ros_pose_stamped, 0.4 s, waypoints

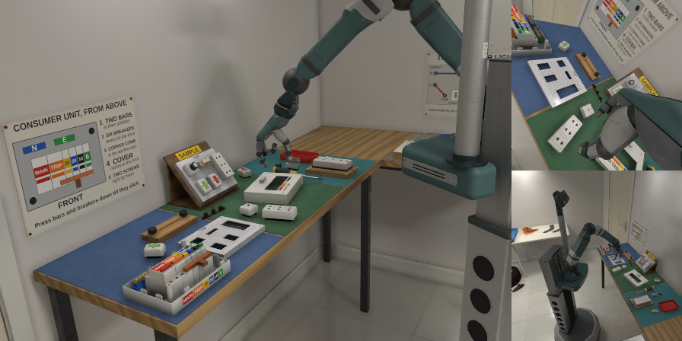R 387 437 182, -14 -18 -97, 60 76 -23, 36, tips 15 11 124, 15 82 125, 6 43 74. Base. Camera -816 1011 586, 88 -37 -31, -41 -91 -6
pose: {position: {x: 0.3867, y: 0.4367, z: 0.1823}, orientation: {x: -0.326, y: -0.938, z: 0.109, w: 0.037}}
gripper: {position: 0.0361}
thumb: {thumb_x: 0.0151, thumb_y: 0.0114, thumb_z: 0.1244}
index: {index_x: 0.0152, index_y: 0.0820, index_z: 0.1253}
middle: {middle_x: 0.0062, middle_y: 0.0431, middle_z: 0.0742}
base: {forward: 0.0000, left: 0.0000, turn_left: 0.000}

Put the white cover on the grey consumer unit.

pose: {position: {x: 0.3855, y: 0.4363, z: 0.1831}, orientation: {x: -0.326, y: -0.939, z: 0.108, w: 0.035}}
gripper: {position: 0.0366}
thumb: {thumb_x: 0.0151, thumb_y: 0.0109, thumb_z: 0.1243}
index: {index_x: 0.0152, index_y: 0.0821, index_z: 0.1253}
middle: {middle_x: 0.0062, middle_y: 0.0430, middle_z: 0.0743}
base: {forward: 0.0232, left: -0.0001, turn_left: -0.010}
